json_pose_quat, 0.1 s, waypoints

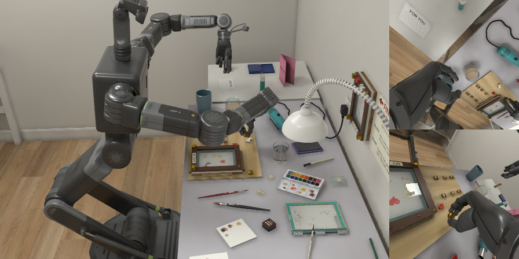R 488 19 83, 1 1 -100, -62 78 0, 12, tips 15 31 124, 24 58 126, 6 59 125, -10 41 58, -21 40 53. L 421 401 202, -9 -88 -47, -5 -46 88, 23, tips 15 -27 124, 24 -66 125, 6 -66 125, -10 -40 66, -21 -39 59. Base. Camera 381 -1607 1117, -5 85 -53, 100 3 -5
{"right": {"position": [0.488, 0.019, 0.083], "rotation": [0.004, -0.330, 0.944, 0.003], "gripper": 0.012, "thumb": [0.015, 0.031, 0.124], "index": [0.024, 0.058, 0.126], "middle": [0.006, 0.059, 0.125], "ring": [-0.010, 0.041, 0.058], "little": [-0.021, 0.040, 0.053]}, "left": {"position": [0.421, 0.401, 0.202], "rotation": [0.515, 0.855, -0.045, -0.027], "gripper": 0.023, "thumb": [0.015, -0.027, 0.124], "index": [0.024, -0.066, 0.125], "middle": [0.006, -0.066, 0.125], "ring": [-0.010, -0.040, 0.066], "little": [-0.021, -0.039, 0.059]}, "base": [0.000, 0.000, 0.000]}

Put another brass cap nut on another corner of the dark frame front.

{"right": {"position": [0.461, -0.091, 0.081], "rotation": [0.000, -0.721, 0.693, -0.001], "gripper": 0.001, "thumb": [0.016, 0.044, 0.120], "index": [0.022, 0.052, 0.123], "middle": [0.006, 0.053, 0.123], "ring": [-0.010, 0.041, 0.057], "little": [-0.021, 0.041, 0.051]}, "left": {"position": [0.421, 0.401, 0.201], "rotation": [0.515, 0.856, -0.042, -0.025], "gripper": 0.024, "ring": [-0.010, -0.040, 0.065], "little": [-0.022, -0.039, 0.059]}}
